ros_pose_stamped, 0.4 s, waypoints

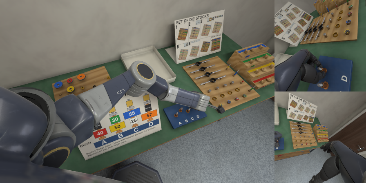R 432 -402 450, 0 0 -100, 100 0 0, 96, tips 15 -12 123, 21 106 124, 4 106 125, -13 107 122, -28 104 102. L 575 -119 42, 0 0 -100, -100 4 0, 1, tips 15 -35 125, 16 -58 126, 7 -44 65, -10 -42 58, -22 -41 53. Base. Head 24 56. Camera 100 26 738, 52 23 -83, 40 -92 0
right_pose: {position: {x: 0.4319, y: -0.4022, z: 0.4503}, orientation: {x: -0.708, y: -0.707, z: 0.000, w: 0.001}}
right_gripper: {position: 0.0960}
right_thumb: {thumb_x: 0.0149, thumb_y: -0.0120, thumb_z: 0.1231}
right_index: {index_x: 0.0211, index_y: 0.1056, index_z: 0.1242}
right_middle: {middle_x: 0.0039, middle_y: 0.1063, middle_z: 0.1253}
right_ring: {ring_x: -0.0125, ring_y: 0.1067, ring_z: 0.1216}
right_little: {little_x: -0.0281, little_y: 0.1044, little_z: 0.1022}
left_pose: {position: {x: 0.5751, y: -0.1189, z: 0.0423}, orientation: {x: -0.694, y: 0.720, z: 0.000, w: 0.003}}
left_gripper: {position: 0.0011}
left_thumb: {thumb_x: 0.0155, thumb_y: -0.0351, thumb_z: 0.1247}
left_index: {index_x: 0.0157, index_y: -0.0583, index_z: 0.1257}
left_middle: {middle_x: 0.0066, middle_y: -0.0441, middle_z: 0.0647}
left_ring: {ring_x: -0.0103, ring_y: -0.0420, ring_z: 0.0581}
left_little: {little_x: -0.0221, little_y: -0.0407, little_z: 0.0527}
base: {forward: 0.0000, left: 0.0000, turn_left: 0.000}
head: {pan: 0.411, tilt: 0.970}

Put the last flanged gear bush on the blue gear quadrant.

right_pose: {position: {x: 0.4319, y: -0.4023, z: 0.4505}, orientation: {x: -0.708, y: -0.707, z: 0.001, w: 0.001}}
left_pose: {position: {x: 0.5755, y: -0.1193, z: 0.0397}, orientation: {x: -0.695, y: 0.719, z: 0.000, w: 0.003}}
left_gripper: {position: 0.0029}
left_thumb: {thumb_x: 0.0153, thumb_y: -0.0332, thumb_z: 0.1247}
left_index: {index_x: 0.0157, index_y: -0.0599, index_z: 0.1256}
left_middle: {middle_x: 0.0065, middle_y: -0.0445, middle_z: 0.0640}
left_ring: {ring_x: -0.0104, ring_y: -0.0421, ring_z: 0.0581}
left_little: {little_x: -0.0218, little_y: -0.0406, little_z: 0.0527}
